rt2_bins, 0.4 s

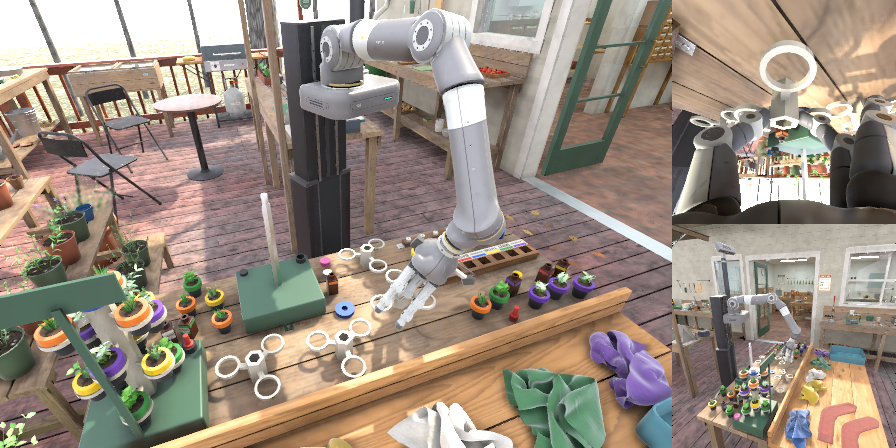R 550 -209 887, -45 -21 -87, 42 -91 0, 32, tips 0 -29 175, 30 110 169, 0 27 177, -30 111 168. Base. Camera 965 -742 1520, -66 51 -55, 62 78 -2

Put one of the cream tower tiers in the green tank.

0 89 81 190 128 127 102 226 128 128 128 128 124 130 128 128 128 128 125 130 128 128 128
